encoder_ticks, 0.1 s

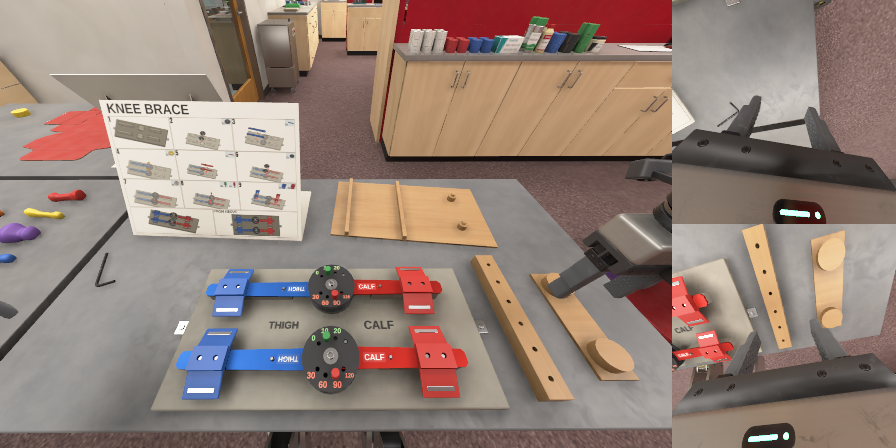R joints 82 97 -71 137 -81 96 41, 264 -345 149, 1 1 -100, 1 -100 -1, 70. L joints 95 119 -82 133 -83 101 -101, 201 440 149, 0 0 -100, -91 42 0, 62. Torso joints 338. Base. Head 0 47. Camera 119 0 430, 68 0 -73, 0 -100 0
2986,3150,1239,3612,1126,3144,2513,70,3132,3401,1111,3561,1101,3194,904,62,338,0,0,2048,2048,2582

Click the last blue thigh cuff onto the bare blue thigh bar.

2985,3163,1240,3609,1126,3145,2497,70,3132,3401,1111,3562,1101,3194,904,62,338,0,0,2048,2048,2582
